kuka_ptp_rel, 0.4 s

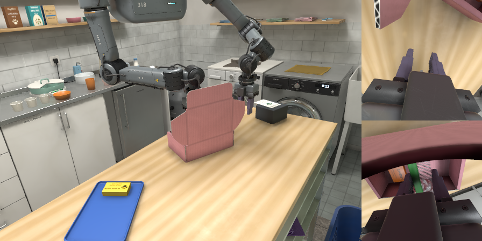R joints -2 -3 -34 94 -43 -95 75, 306 19 114, -1 0 -100, 2 -100 0, 40. L joints 17 45 -42 103 -84 -46 48, 338 267 125, 0 0 -100, -97 -24 0, 35. Torso joints 687. Base. Camera 1127 -501 559, -80 44 -40, 50 86 -6

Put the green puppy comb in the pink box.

R: PTP_REL {A1 7.96, A2 3.05, A3 -11.28, A4 -14.27, A5 7.25, A6 13.01, A7 5.09}
R: GRIP(36.8)
L: PTP_REL {A1 0.00, A2 0.06, A3 0.03, A4 -0.01, A5 0.02, A6 0.03, A7 -0.06}
